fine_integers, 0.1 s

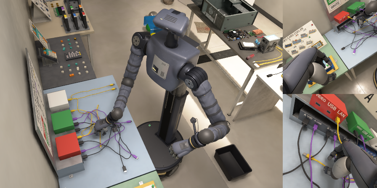R 537 -73 56, 5 -2 -100, 83 -56 5, 10, tips 15 29 124, 15 64 125, 6 43 74, -10 40 66, -22 39 60. L 368 398 293, -9 -17 -98, -90 44 0, 13, tips 15 -27 124, 15 -67 126, 7 -44 74, -10 -41 66, -21 -39 60. Base. Camera 961 713 1423, -47 -48 -74, -75 66 5
53666,-7260,5580,27363,14622,539,983,1483,2887,12393,1541,6409,12516,584,4329,7414,-994,4029,6570,-2163,3933,5953,36756,39808,29338,15781,-25177,1539,1276,1480,-2740,12438,1530,-6676,12568,659,-4357,7391,-976,-4064,6648,-2137,-3871,5992,0,0,0

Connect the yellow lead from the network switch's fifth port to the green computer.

53757,-7239,5375,27358,14697,454,1003,1487,2978,12395,1481,6435,12529,569,4314,7406,-997,4031,6578,-2132,3917,5926,36756,39791,29351,15808,-25183,1547,1289,1492,-2724,12441,1504,-6702,12561,654,-4352,7394,-980,-4067,6596,-2097,-3919,5953,4,-1,6
